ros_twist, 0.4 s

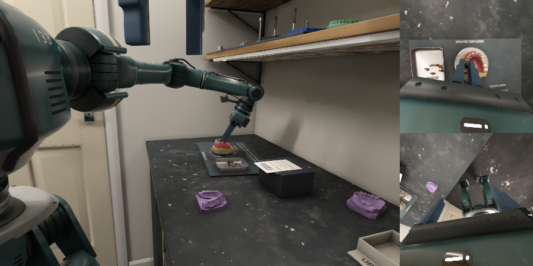R 350 46 374, 0 0 -100, 0 -100 0, 110. L 235 667 91, -47 -13 -88, -27 96 0, 10. Base. Camera 482 -192 340, -37 90 -25, 92 38 1

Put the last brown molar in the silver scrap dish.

right_twist: {linear: {x: 0.000, y: 0.000, z: 0.000}, angular: {x: 0.00, y: 0.00, z: 0.00}}
right_gripper: {position: 0.110}
left_twist: {linear: {x: 0.025, y: -0.045, z: 0.011}, angular: {x: 0.01, y: -0.03, z: -0.28}}
left_gripper: {position: 0.007}
cmd_vel: {linear: {x: 0.000, y: 0.000}, angular: {z: 0.000}}
